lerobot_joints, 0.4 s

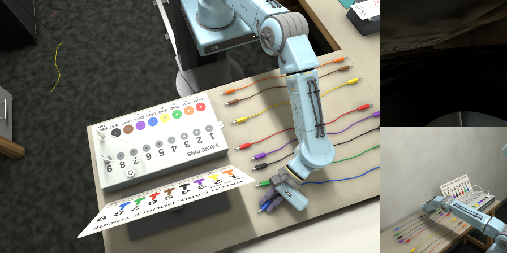R joints -7 72 -12 52 -78 60 -86, 819 -125 13, 36 -78 -50, 91 42 0, 15. Torso joints 453. Camera 871 -313 780, -42 7 -91, 30 95 -7
{"j1.pos": -6.8, "j2.pos": 72.2, "j3.pos": -12.0, "j4.pos": 51.6, "j5.pos": -78.0, "j6.pos": 59.8, "j7.pos": -86.3, "grip.pos": 21, "t1.pos": 453.2}

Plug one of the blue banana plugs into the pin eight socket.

{"j1.pos": -6.8, "j2.pos": 72.2, "j3.pos": -12.0, "j4.pos": 51.8, "j5.pos": -78.0, "j6.pos": 59.6, "j7.pos": -86.1, "grip.pos": 0, "t1.pos": 453.1}
